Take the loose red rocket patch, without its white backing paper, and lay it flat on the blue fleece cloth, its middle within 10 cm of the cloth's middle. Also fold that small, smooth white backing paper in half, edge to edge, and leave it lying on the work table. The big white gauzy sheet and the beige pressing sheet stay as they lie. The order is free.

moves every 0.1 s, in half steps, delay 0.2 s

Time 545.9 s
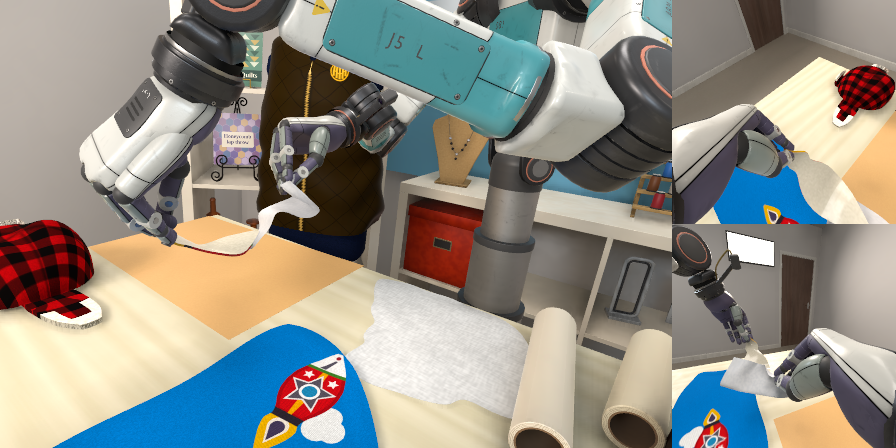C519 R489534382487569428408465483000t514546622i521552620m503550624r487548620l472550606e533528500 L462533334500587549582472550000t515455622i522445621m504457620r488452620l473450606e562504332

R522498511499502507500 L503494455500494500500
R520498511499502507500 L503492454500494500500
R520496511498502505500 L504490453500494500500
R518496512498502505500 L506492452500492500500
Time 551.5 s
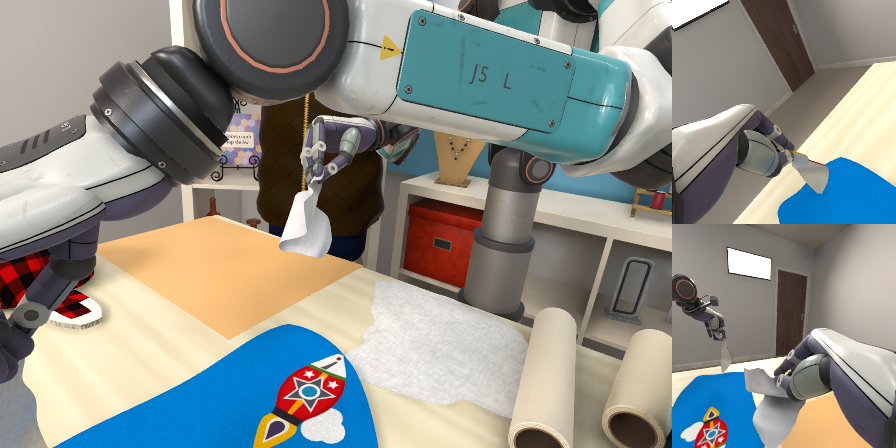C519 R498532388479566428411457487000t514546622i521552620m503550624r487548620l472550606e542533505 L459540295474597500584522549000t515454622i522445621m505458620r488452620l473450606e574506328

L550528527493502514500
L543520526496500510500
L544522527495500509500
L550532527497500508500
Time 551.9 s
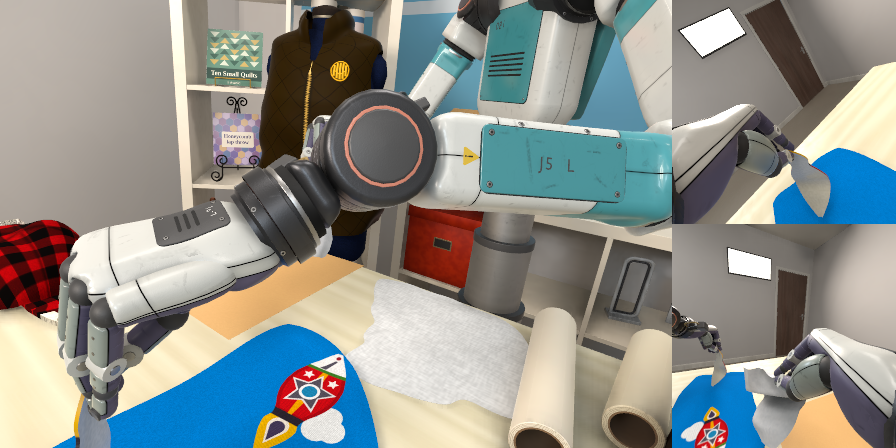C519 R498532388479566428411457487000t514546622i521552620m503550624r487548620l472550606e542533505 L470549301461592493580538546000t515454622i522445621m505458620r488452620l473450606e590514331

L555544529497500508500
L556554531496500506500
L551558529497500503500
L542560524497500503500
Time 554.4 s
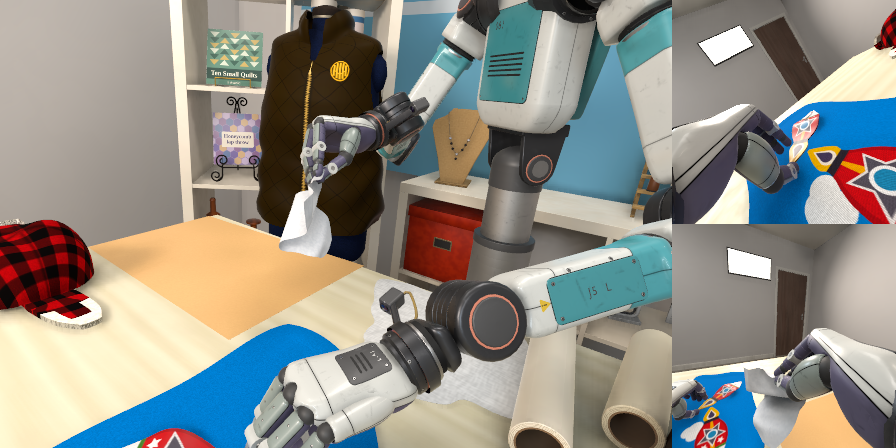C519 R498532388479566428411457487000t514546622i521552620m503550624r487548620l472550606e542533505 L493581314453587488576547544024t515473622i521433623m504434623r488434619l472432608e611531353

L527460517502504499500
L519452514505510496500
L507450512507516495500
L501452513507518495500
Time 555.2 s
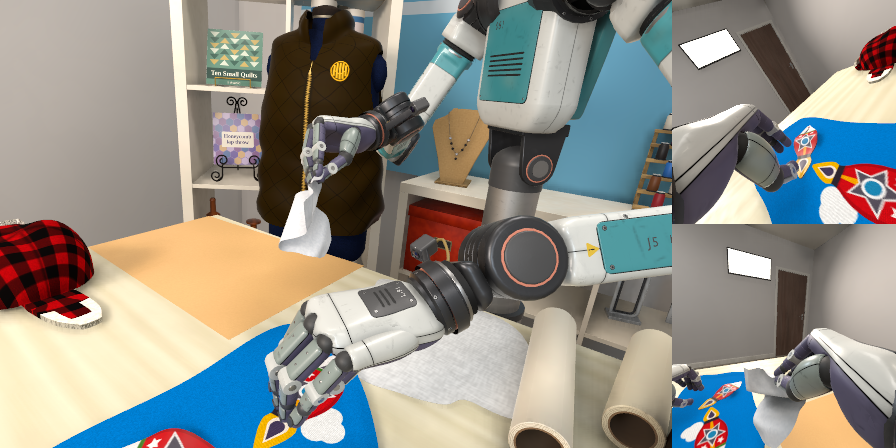C519 R498532388479566428411457487000t514546622i521552620m503550624r487548620l472550606e542533505 L498566320456590499583542536022t515471622i521434623m504434623r488433619l472431608e620518339

Le497534540
Le494536544
L501496502502504499500t500499500i500502500m500502500r500502500l500503500e492528533
L497480508505514496500t500496501i500505500m500505500r500505500l500505500
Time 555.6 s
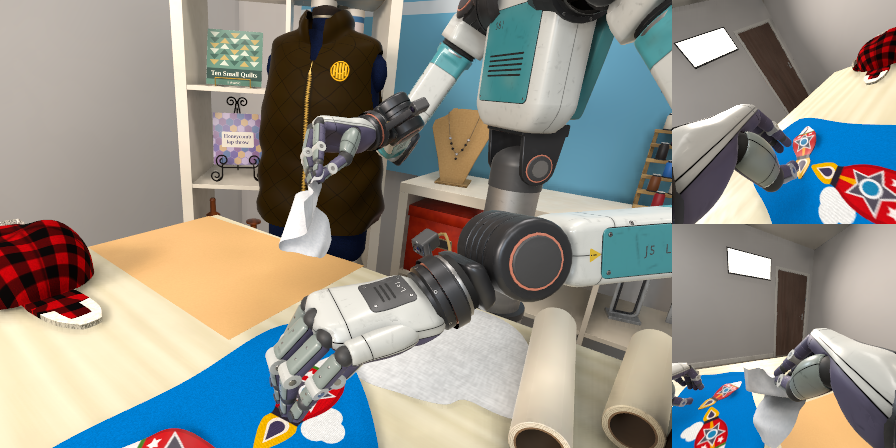C519 R498532388479566428411457487000t514546622i521552620m503550624r487548620l472550606e542533505 L498566320456590499584541536022t515471622i521434623m504434623r488433619l472431608e619525348

R500498500 L495466515508522493500t500496500i500505499m500505500r500505500l500505500
L497464519511526489500t500496500i500505499m500505500r500505500l500506500
L496464523511528489500t500495500i500504499m500505500r500505500l500505500
L493464525511528491500i500501500m500505500r500505500l500506500
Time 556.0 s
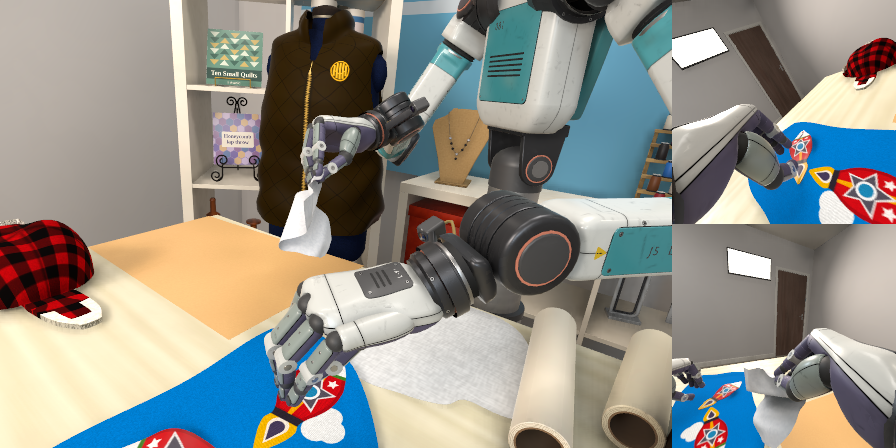C519 R498532388479566428411457487000t514546622i521552620m503550624r487548620l472550606e542533505 L498561322460591508589536528014t515468622i521438622m504439623r488438620l472436608e618517337

L494466526511528491500t500496500m500505500r500505500l500506499
L492468529511528491500t500495500m500505500r500505500l500506499
L491468532511528489500t500495500i500501500m500505500r500505500
L490472534513528488500t500495500r500504500l500501500
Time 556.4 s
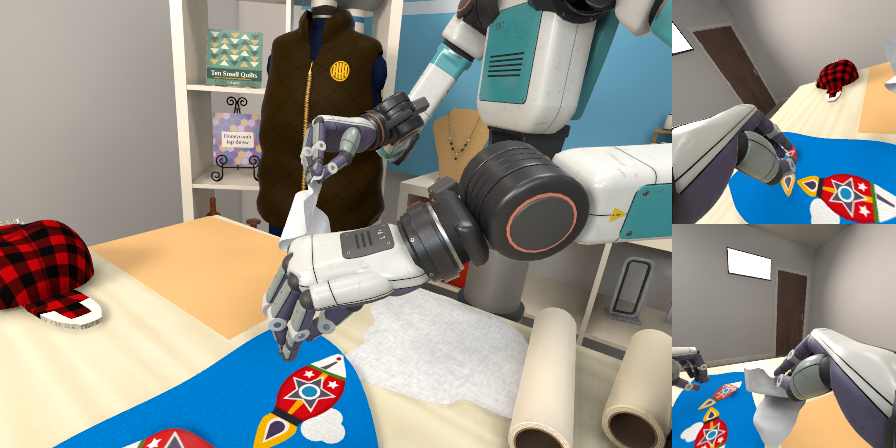C519 R498532388479566428411457487000t514546622i521552620m503550624r487548620l472550606e542533505 L497554329470593523595528510006t515463622i521440622m504445623r488444620l472444607e613502324

L491476532511524491500t500495500i500503500
L495486519507514495500i500504499l500501500
Li500504499
Li500504499
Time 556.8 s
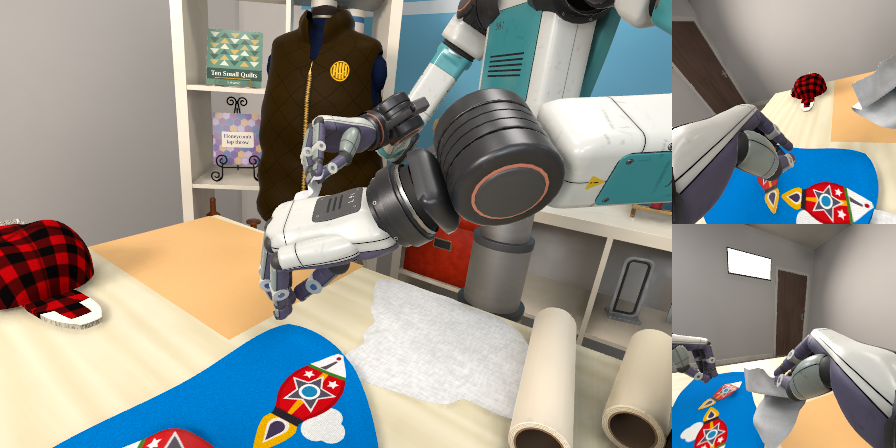C519 R498532388479566428411457487000t514546622i521552620m503550624r487548620l472550606e542533505 L495549336482592535598521494000t516457622i521442622m504448623r488448620l472445607e607499321

hold
R497506503498502501500 L504502505498498501500i500503499
R490528513495502493500 L523516525491492504500t500494497i500502499m500502499
R483550522492504486500e515502522 L542530545483488507500t502480490i499509497m500506497
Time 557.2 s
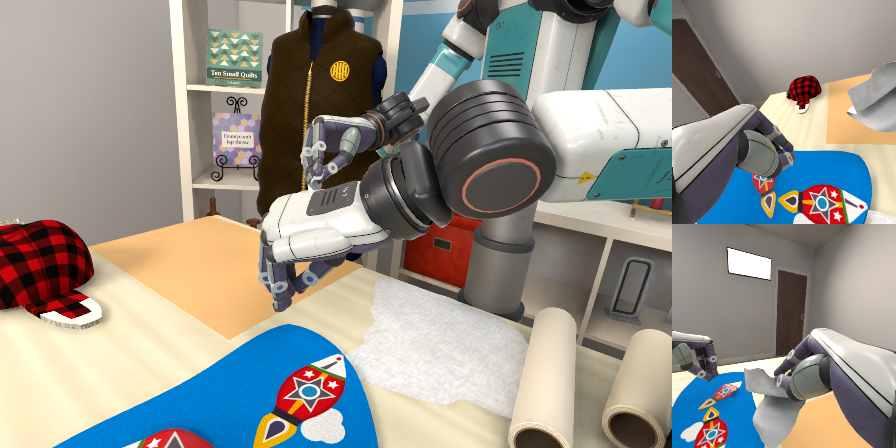C519 R498532388478566428411457487000t514546622i521552620m503550624r487548620l472550606e543533505 L495549336483592535598521494000t515457623i521445621m504448623r488449620l472447607e607499321

R480556525489504483500 L548534558481486508500t501489495i500504499m500503498e560526530
R479554522489504483500 L544532560481486508500t500497499i500502500m500501500e562568561
R480552521491504482500 L539534558480486508500e559590586
R482548520491504482500 L532532556479484506500m500501500e550592601
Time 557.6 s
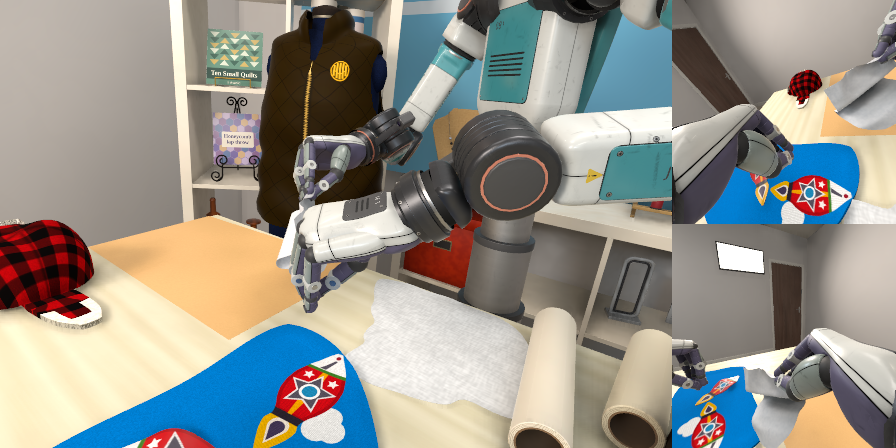C519 R494543392483563424407465492000t514546622i521553620m503550624r487548620l472550606e546534509 L503555346476595522597524500000t515454621i521445621m504449623r488449620l472447607e620505328

R485546517490504480500 L523530556479484506500e539588611
R488542513491504482500 L516530556481486508500e531574613
R491538510489504483500 L510530556487494510500
R495534509489506485500 L508528557494504511500
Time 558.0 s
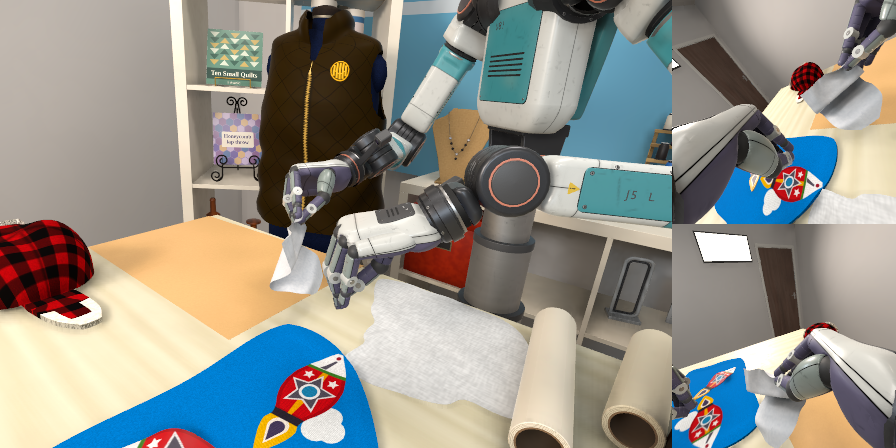C519 R491553395490559420402479497000t514546622i521553620m503550624r487548620l472550606e549535512 L509562358469595505595530507000t515455622i521445621m504449623r488449620l472447607e629524352

R499530507493504488500 L506528558497508514500
R500526504494502492500 L505528560497508514500
R500526504495504493500 L502526564497508514500
R501524502496504495500 L500524563499508513500
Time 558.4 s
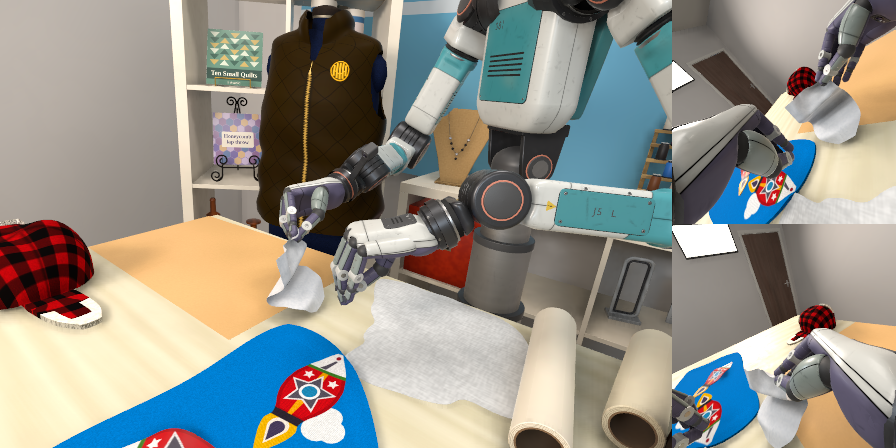C519 R490560397493554416401489501000t515546621i521553621m503550624r487548620l472550606e552536511 L510568370461592501592539504000t515455622i521445621m504449623r488449620l472447607e633529365

R500518500496502495500 L500524563499506513500
R499516503498502494500 L498522559498506512500
R501508502498502496500 L498512538499504507500
hold
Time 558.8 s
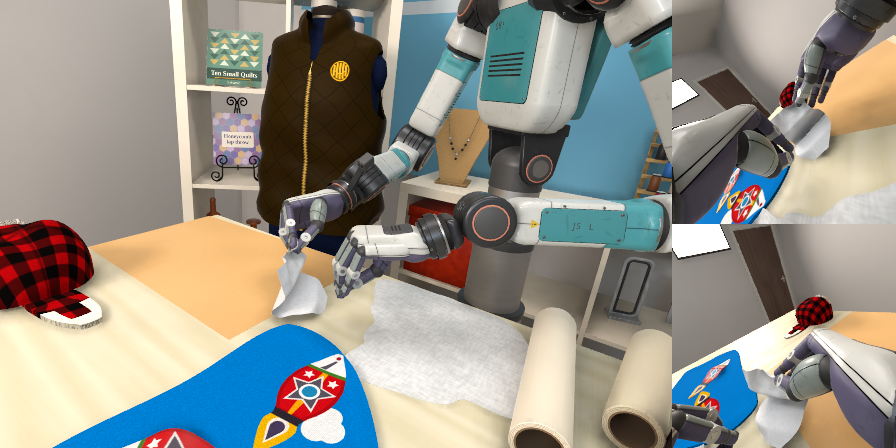C519 R490565397494552415400493503000t515546621i521553621m503550624r487548620l472550606e555537510 L510574384452587502587548498000t515455622i521445621m504449623r488449620l472447607e634532376

hold
hold
L500500500
R500500500
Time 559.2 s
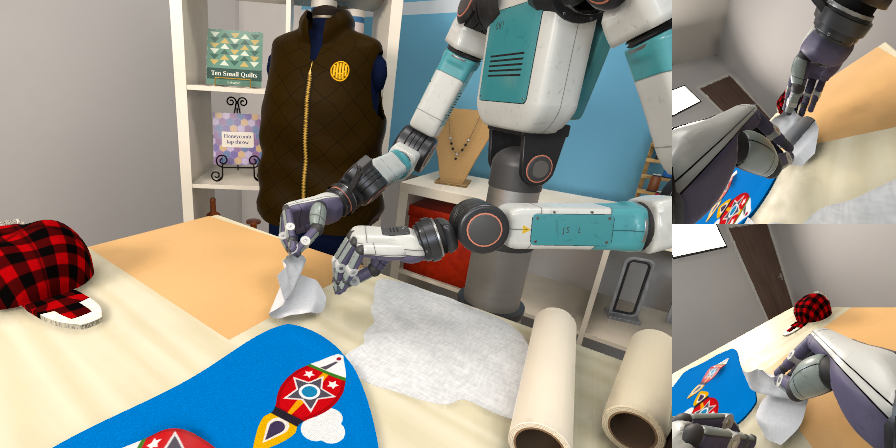C519 R490566397494552415400494504000t515546621i521553621m503550624r487548620l472550606e555538510 L509574387450586502586550497000t515455622i521445621m504449623r488449620l472447607e634532377

hold
hold
hold
hold
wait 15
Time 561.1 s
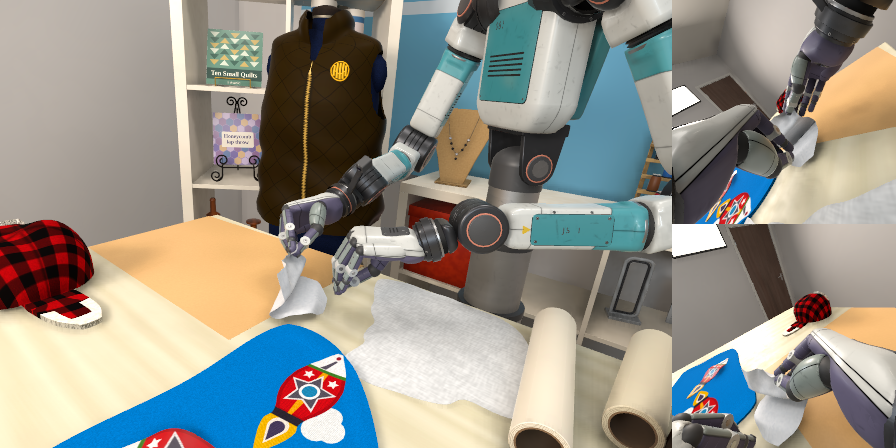C519 R490566397494552415400494504000t515546621i521553621m503550624r487548620l472550606e555538510 L509575387450586502586550497000t515455622i521445621m504449623r488449620l472447607e634532377

hold
hold
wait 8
L477508503500506500500
L457518507500512500500
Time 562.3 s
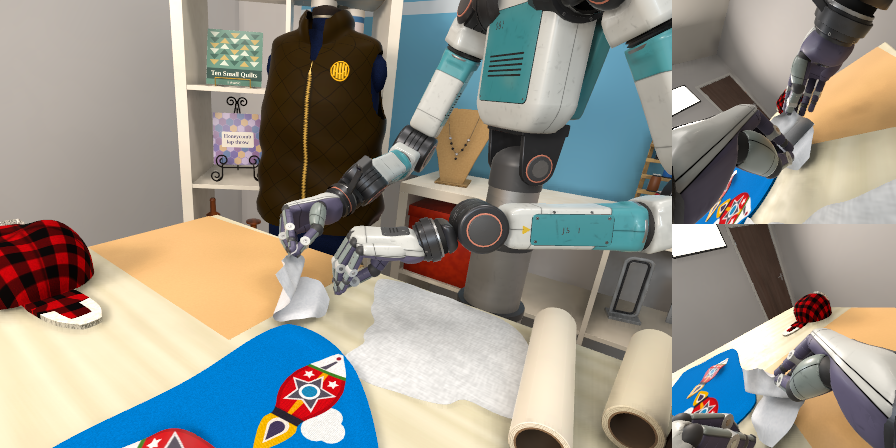C519 R490566397494552415400494504000t515546621i521553621m503550624r487548620l472550606e555538510 L509575387450586502586550497000t515455622i521445621m504449623r488449620l472447607e634532377

L454524504500514500500
L465524504500514500500
L476526504
L482526503t501489495i499505498m501504498r500504500l500503499
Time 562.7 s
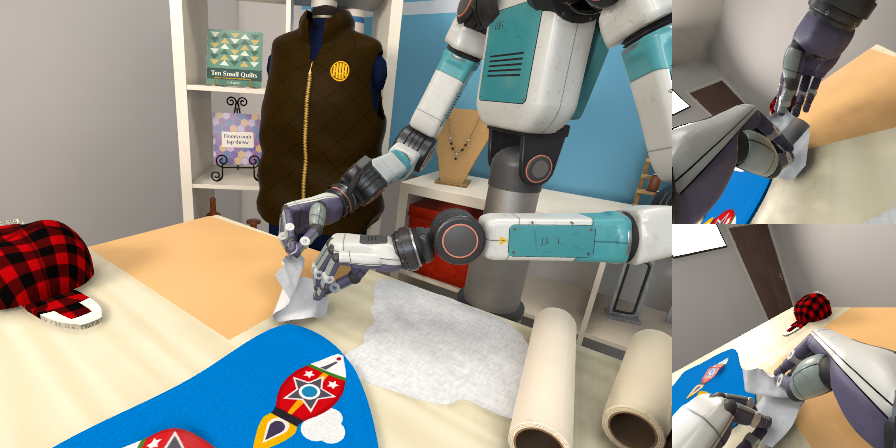C519 R490566397494552415400494504000t515546621i521553621m503550624r487548620l472550606e555538510 L500579388450586507586550489000t515455622i521445621m504449623r488449620l472447607e623534367

L488520503t504474485i499514494m501509495
L496512502t507462473i498522490m501513493
L500506500t508462472i498523490m501513493
L500504500
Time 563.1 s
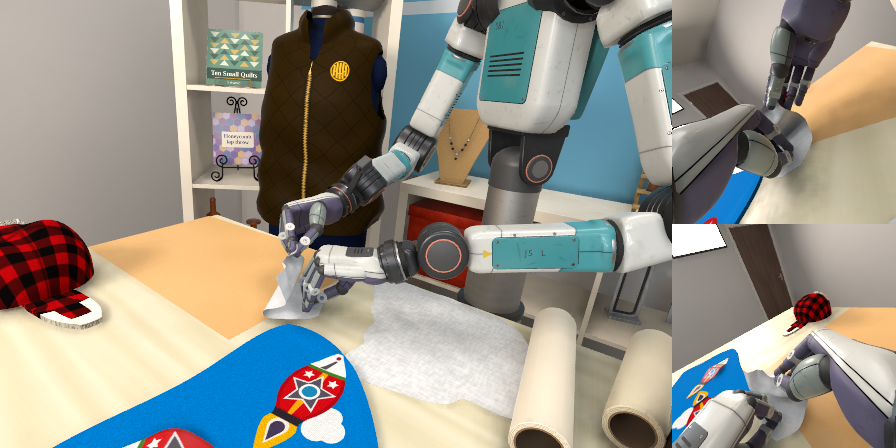C519 R490566397494552415400494504000t515546621i521553621m503550624r487548620l472550606e555538510 L497584389450586507586550488000t515451620i522445621m504451622r488452620l472450606e620535367

Lt507466474i497524489
Lt507465473i497524489m500513493
L500500500
hold
Lt508464473
hold
L500502500
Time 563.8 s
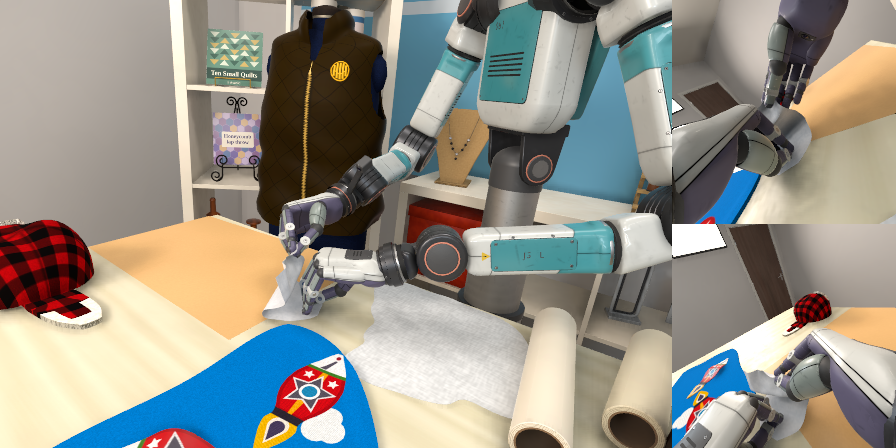C519 R490566398494552415400494504000t515546621i521553621m503550624r487548620l472550606e555538510 L497585389450586507585550488000t515450620i522446621m505451622r488452620l472450606e619536368

L500506500
R500498500498500501500
R500496500
R503492501499500503500
R505486502
R508480503499500503500
R508474503497498503500 L500508500
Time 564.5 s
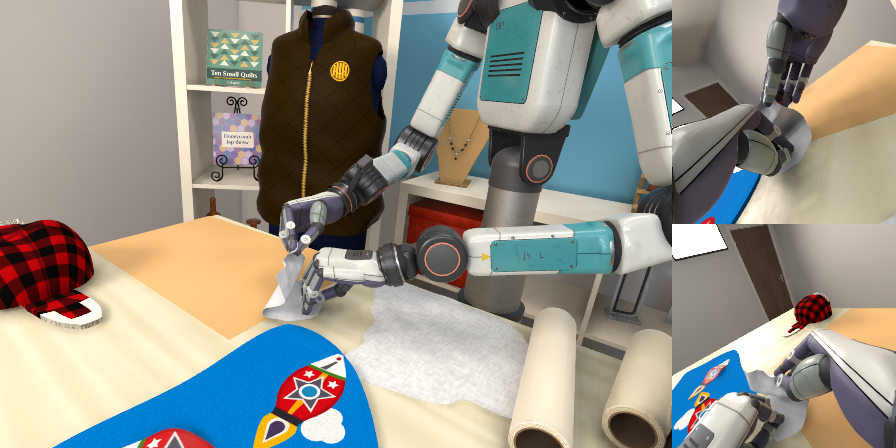C519 R490565398493551414400493504000t515546621i521553621m503550624r487548620l472550606e556538510 L497585389450586507585551488000t515450620i522446621m505452622r488452620l472450606e619536368

R508472503497498503500e497496514
R509468505499500503500e495494515
R508472503499500503500e497496510
hold
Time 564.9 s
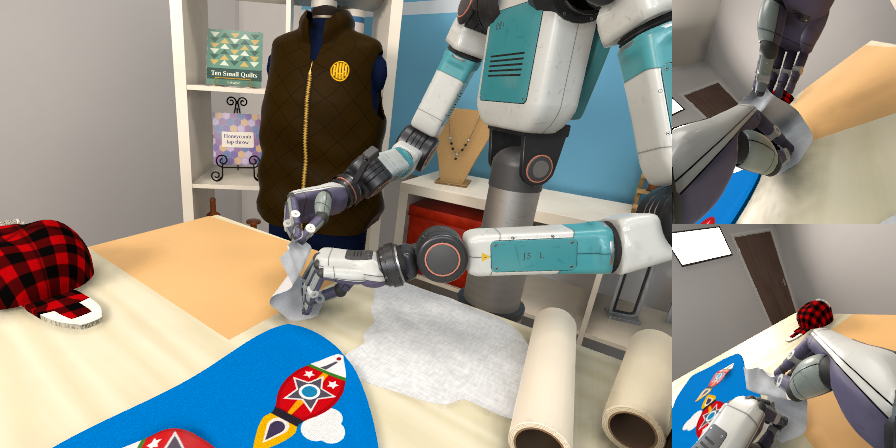C519 R492560398493550414400491503000t515546621i521553620m503550624r487548620l472550606e556537512 L497585389450586507585551488000t515450620i522446621m505452622r488452620l472450606e619536368

hold
hold
hold
hold
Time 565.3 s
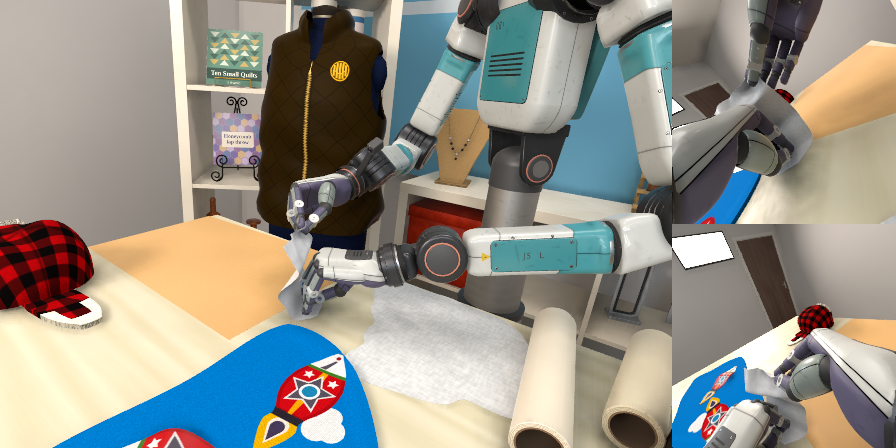C519 R493557399492549413401490503000t514546621i521553620m503550624r487548620l472550606e556537513 L497585389450586507585551488000t515450620i522446621m505452622r488452620l472450606e619536368

hold
R497500499
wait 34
R502492499
R506484500
R504486500
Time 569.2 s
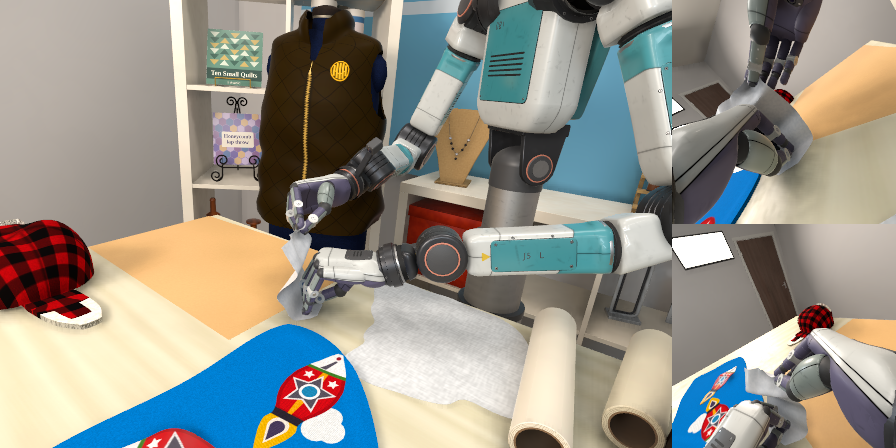C519 R493556399492549413401490503000t514546621i521553620m503550624r487548620l472550606e556537513 L497585389450586507585551488000t515450620i522446621m505452622r488452620l472450606e619536368

R498494501502502499500
R484502502503502497500
R467510503503500492500
R449518508503500492500
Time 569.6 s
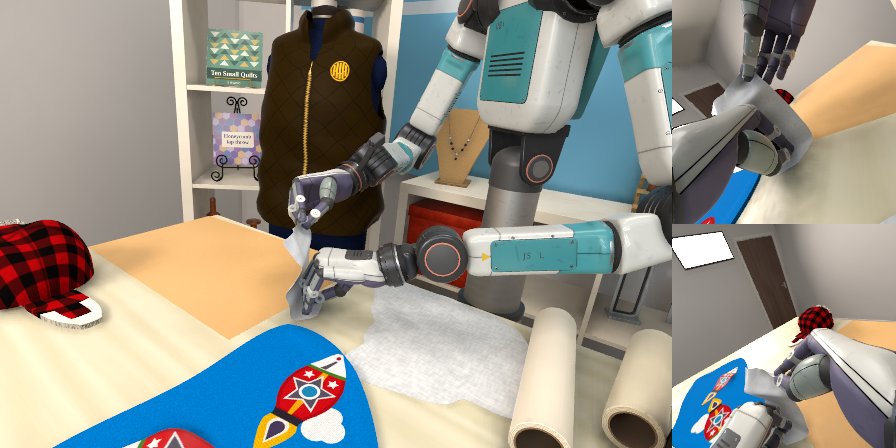C519 R493554399492550414401490504000t514546621i521553620m503550624r487548620l472550606e554536513 L497585389450586507585551488000t515450620i522446621m505452622r488452620l472450606e619536368

R441526509503500492500
R443534508505500496500e459482495
R447538509503500501500e471488488
R453542506502500504500e484498483
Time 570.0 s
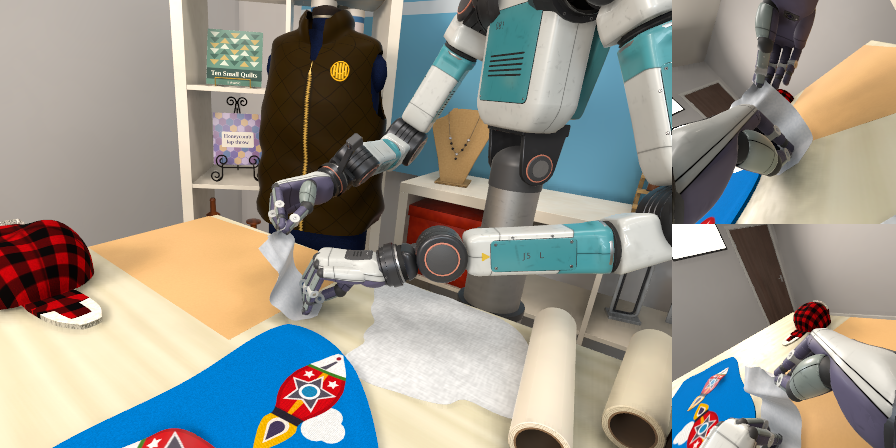C519 R482559400495553415400496504000t515546621i521553621m503550624r487548620l472550606e545533512 L497585389450586507585551488000t515450620i522446621m505452622r488452620l472450606e619536368

R459544506504500505500
R467542505505502511500
R474538504502502516500
R482538503503500518500
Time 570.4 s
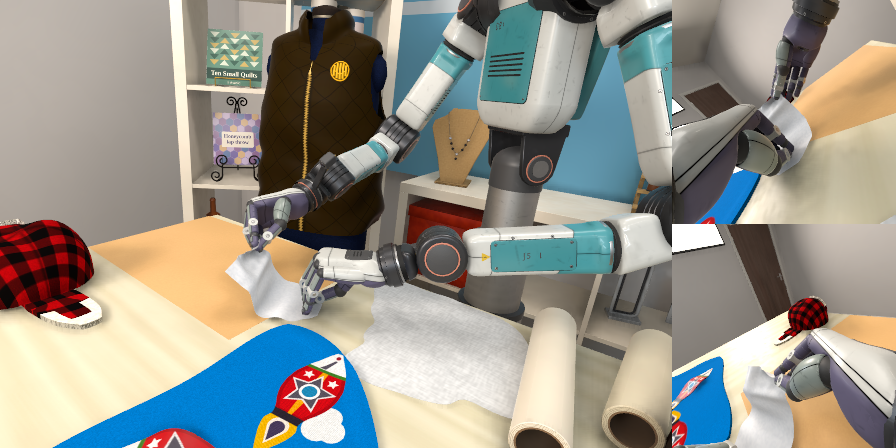C519 R472569402493554416400492503000t514546621i521553621m503550624r487548620l472550606e544533508 L497585389450586507585551488000t515450620i522446621m505452622r488452620l472450606e619536368

R487534501502500516500
R496522500502502510500
hold
hold
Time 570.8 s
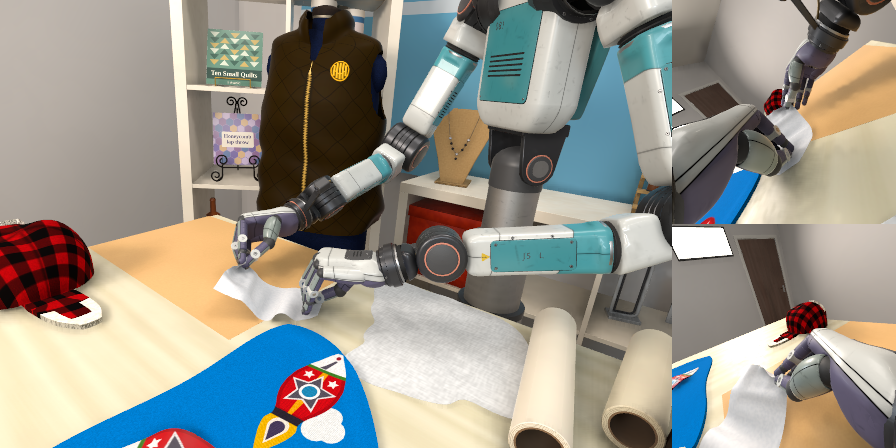C519 R468577402486554417402480503000t514546621i521553620m503550624r487548620l472550606e551537500 L497585389450586507585551488000t515450620i522446621m505452622r488452620l472450606e619536368

hold
hold
R500500500
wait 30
L500506500500500496500t507468476i498522490m500511494r500499500
L496504500500502494500t504484489i498512495m500503497r500495500l500497501
L494500500500502494500t501501500i499504499m500497500
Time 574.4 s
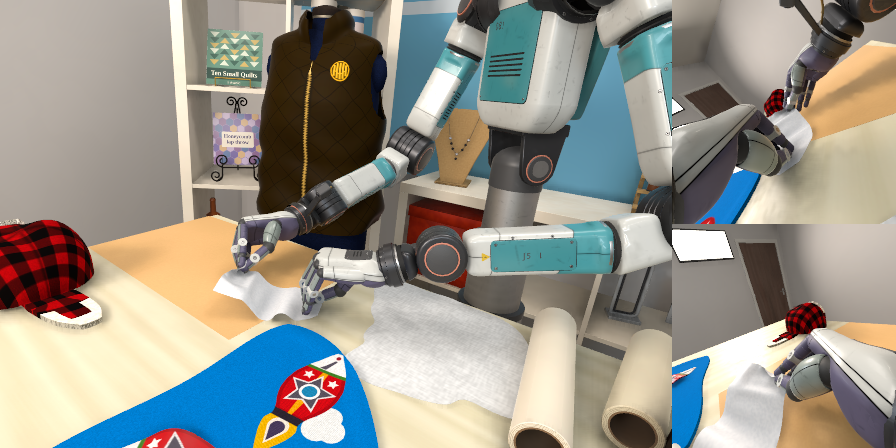C519 R468577402485555418402479504000t514546621i521553620m503550624r487548620l472550606e551537500 L497585389450586507585551488000t515450620i522445621m505451622r488452620l472450606e619536368

L492498501500502494500t500512502i500498500m499491501r500491500l500492502
L490494502500502494500t500509502i500501500m499494501r500495500l500495501
L492494501500502494500t500511502i500498500m499492501r500494500l500494501
L492496501500502494500t500508502i500499500m500497500r500498500
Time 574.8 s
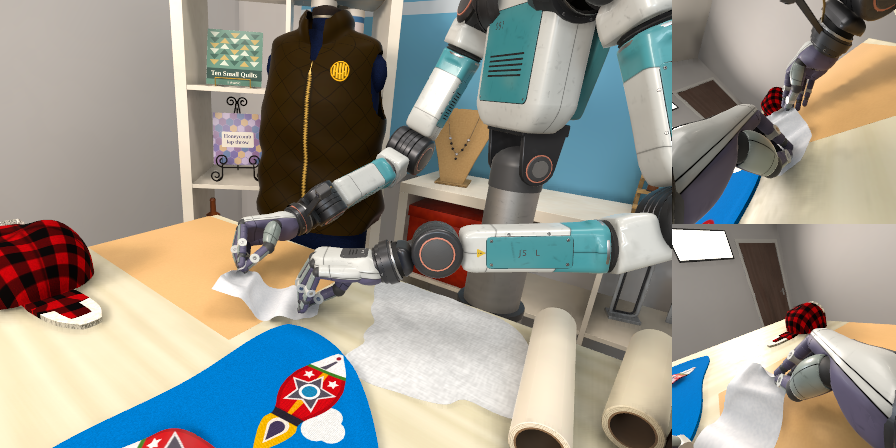C519 R468577402485555418402479504000t514546621i521553620m503550624r487548620l472550606e551537500 L496584389454589507587547486000t515454620i521443622m505447622r488445620l472444607e616536365

L490494502500502496500t500512502i500496501m500495500r500495500l501495500
L490494502500502496500t500510502i500498501m500498500r500498500l500496500
L493498503498502494500t500512501i500495501m500495500r500495500l499492500
L494498502498502494500t500510501m500497500l499495500
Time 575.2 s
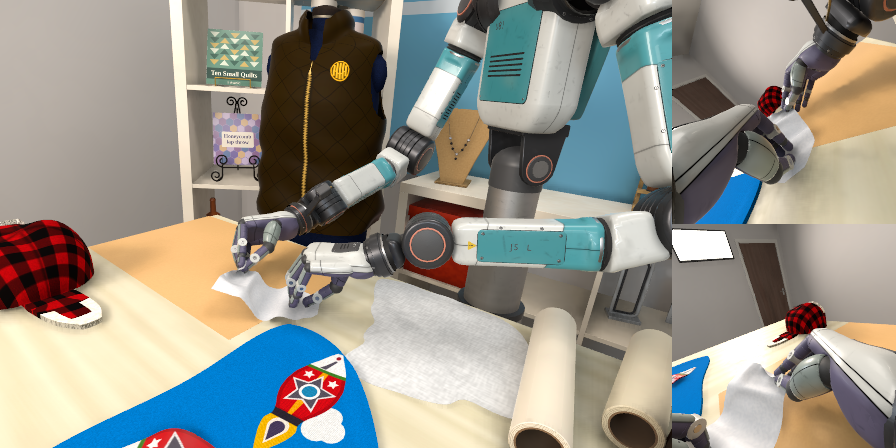C519 R468577402485555418402479504000t514546621i521553620m503550624r487548620l472550606e551537500 L494583389458590508589543485007t515463622i521441622m504441623r488440620l473439608e613535363

L494498502500502496500t500513501i500494501m500494500r500494500l499493500
L494498502500500496500t500509501i500498500m500498500r500498500l501500500
L494500500498500494500t500511501i500496500m500496500r500496500l501497500
L492500501498502494500
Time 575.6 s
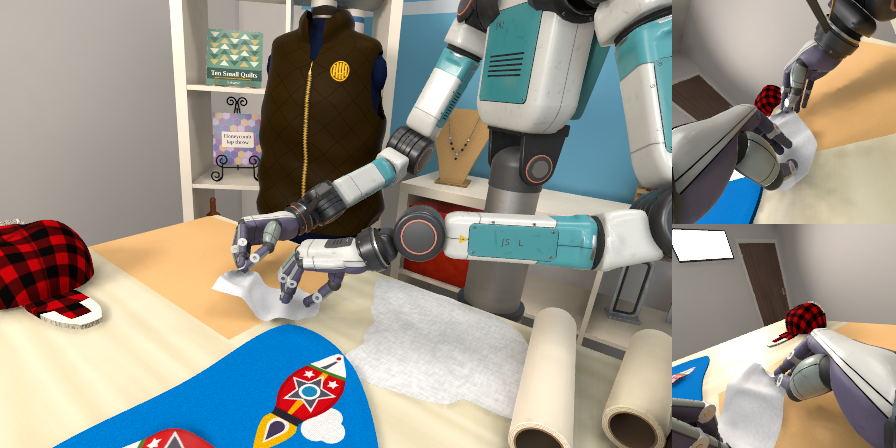C519 R468577402485555418402479504000t514546621i521553620m503550624r487548620l472550606e551537500 L492582390462592508591539484019t515470621i521435623m504435623r488435620l472431608e611535361

L492500501500502496500t500512501i500494500m500494500r500494500l500495500
R500500500 L494500502500502496500i500497500m500497500r500496500l500497500
L496500502t500512500i500494500m500494500r500494500l500495499
L496500502i500497500m500497500r500497500
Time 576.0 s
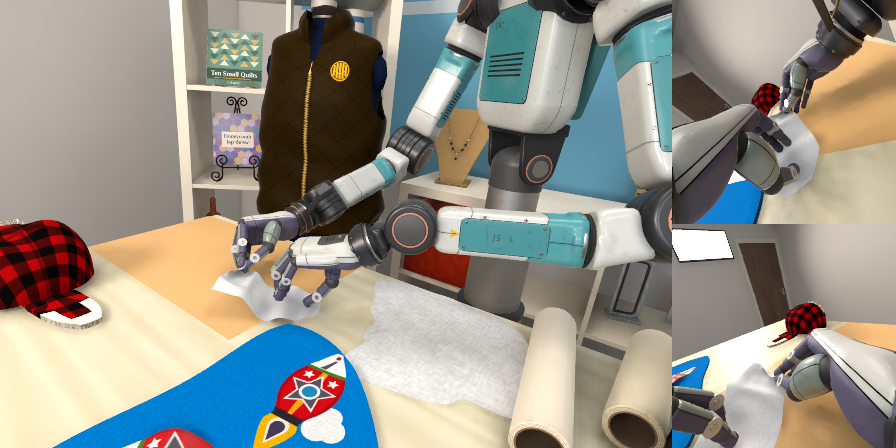C519 R468577402485555418402479504000t514546621i521553620m503550624r487548620l472550606e551537500 L491582390465593507592536483030t515476621i521431623m504431623r488431620l473429608e607535360

L496500502t500512500i500494500m500494500r500494500l500494499
L494498502t500510501
L494498502t500513501i500493500m500493500r500493500l500493499
L496500502t500513500i500493500m500493500r500493500l499493499
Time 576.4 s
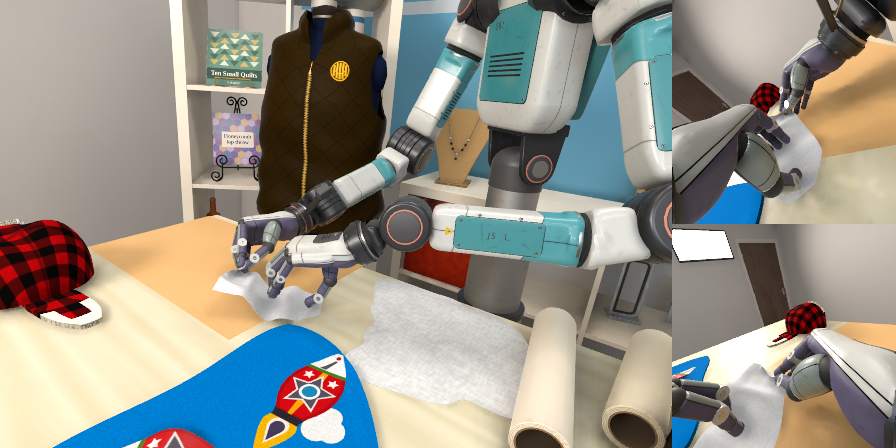C519 R468577402485555418402479504000t514546621i521553620m503550624r487548620l472550606e551537500 L490581390466594507592535482043t515484621i521426623m504425623r488425620l473423607e606535360

L496500502t500516499i500491500m500491500r500491500l499492498
L496502502i500494500m500494500r500494500
L494502500t500514500i500493500m500493500r500493500l500494498
L496504500t500514500i500493500m500493500r500493500l500494498
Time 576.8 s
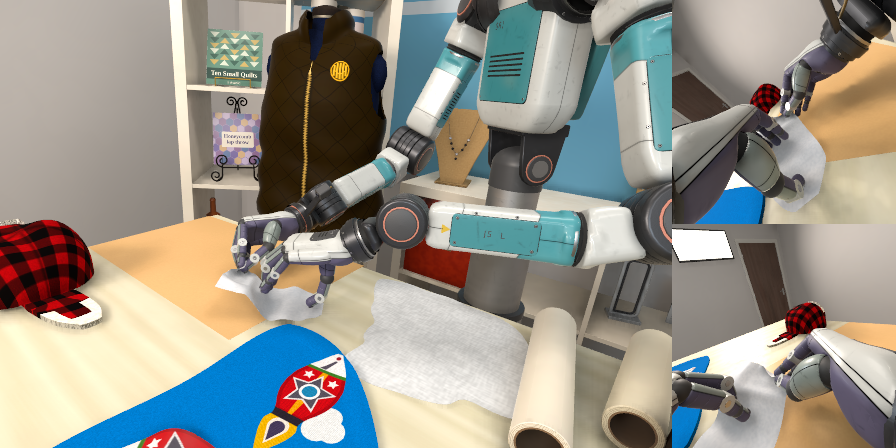C519 R468577402485555418402479504000t514546621i521553620m503550624r487548620l472550606e551537500 L489581391466594507592535482058t515492621i521418623m504418623r487417620l472416606e605535360

L496504502t500515499i500493499m500493500r500493500l500494498
L498504501t500514499i500495499m500494500r500494500l500495498
L498506501t500515498i500495499m500495500r500495500l500496498
L496506502t500514498i500495499m500495500r500495500l500496498
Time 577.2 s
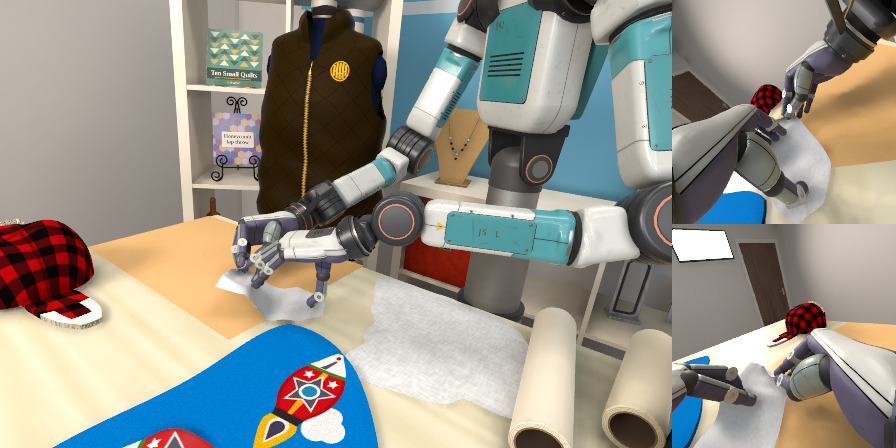C519 R468577402485555418402479504000t514546621i521553620m503550624r487548620l472550606e551537500 L487580391466594508592535482077t515500622i521408622m504408623r487408620l472408603e603536360

L496506502t500514498i500495499m500495500r500495500
L497506499t500513497i500496499m500495500r500495500l500497498
L497508499i500496499m500496500r500496500l500497498
L498506501t500511497i500496499m500496500r500496500l500497498
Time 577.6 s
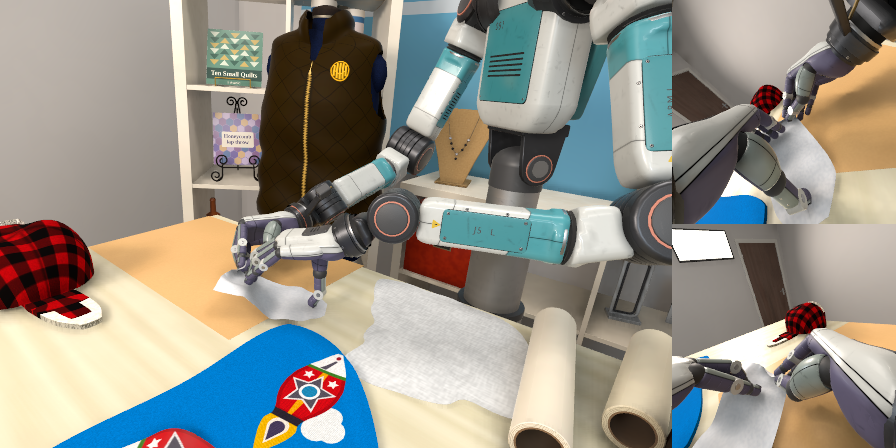C519 R468577402485555418402479504000t514546621i521553620m503550624r487548620l472550606e551537500 L486579391466594507592535482088t515507622i521403621m504403623r487402620l472404601e602536360

L498506501i500496499m500496500r500496500l500497498
L498506501t500508498l500499500
Ll500501501
Lt499507497l500500501
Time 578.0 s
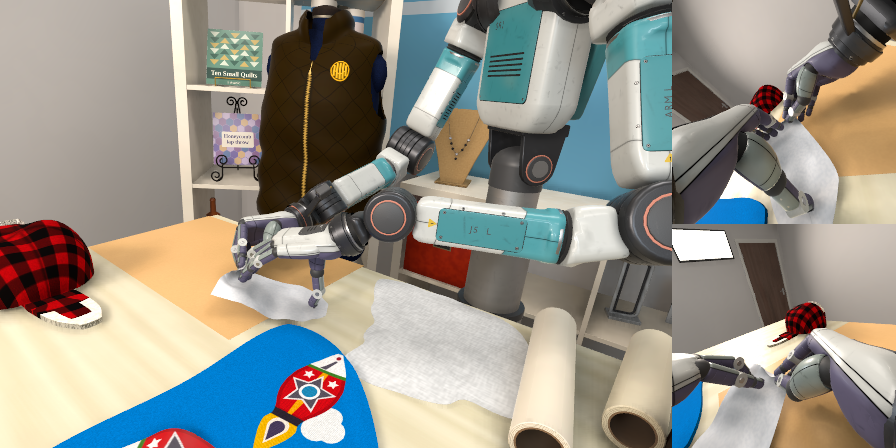C519 R468577402485555418402479504000t514546621i521553620m503550624r487548620l472550606e551537500 L484579391466594507592534482093t516512621i522398620m504397623r487396620l472400599e601536360

Lt499508497l500499499
hold
Lt499508497
Lt499508497
hold
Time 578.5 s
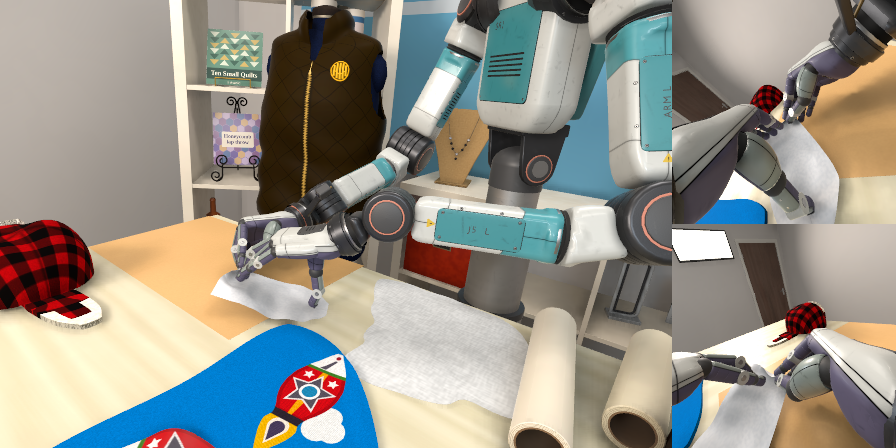C519 R468577402485555418402479504000t514546621i521553620m503550624r487548620l472550606e551537500 L484579391466594507592534482093t515514620i522397619m504397623r487395620l472399599e601536360

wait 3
Lt500507497
hold
hold
Lt502507497
Lt502502500i500501501l500501500
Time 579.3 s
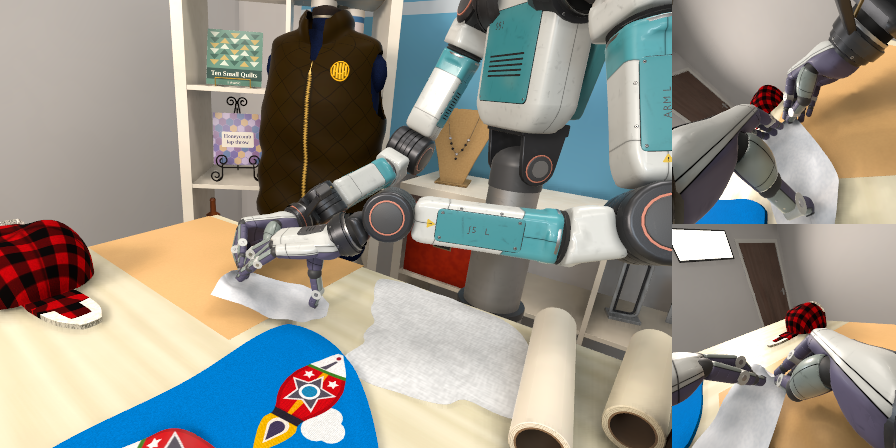C519 R468577402485555418402479504000t515546621i521553621m503549624r487548620l472550606e551537500 L484579391466594507592535482093t515514619i522397619m504397623r487395620l472399599e601536361

L504506498498500501500t501494502r500504500l500503502
R503500501501500502500 L506508500497500499500t500485504i500504501m500502500r500506500l500504502
R504500500502500504500 L506510500498500494500t500471504i499511503m500506501
R506500498502500504500 L502512499498500490500t501461501i499516503m500510501r500503499l500502501
R506500498503500503500 L497512499499500487500t502459497i499518503m501512501r500503499l500502501
